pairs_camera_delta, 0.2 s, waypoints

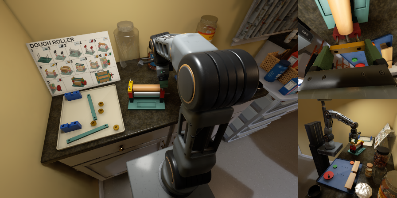R 72 -99 642, 14 62 77, 0 -78 63, 75. Base. Camera 602, 0 -63 -78

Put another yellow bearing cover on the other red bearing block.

position x=+0 y=+4 z=+5 rotation rx=-0.1 ry=-0.1 rz=+0.1 grip=-10 | base forward=+0 left=+0 turn_left=+0.0
